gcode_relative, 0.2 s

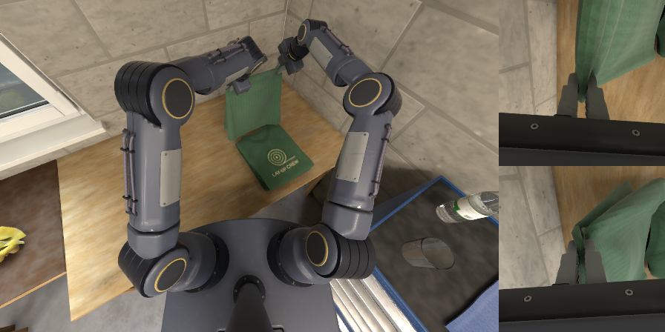R 765 -161 1111, 50 27 -82, -72 -38 -57, 7. L 660 40 1112, 51 27 -81, -72 -38 -58, 8. Base. Head -2 61. Camera 41 -4 1583, 48 -2 -88, -4 -100 0

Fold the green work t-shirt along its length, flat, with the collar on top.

T1 G91 G1 X-10.7 Y-5.6 Z-11.0 A0.4 B-0.9 C-0.5 S5.4
T2 G91 G1 X-10.9 Y-5.5 Z-10.7 A0.5 B-0.8 C0.0 S5.8
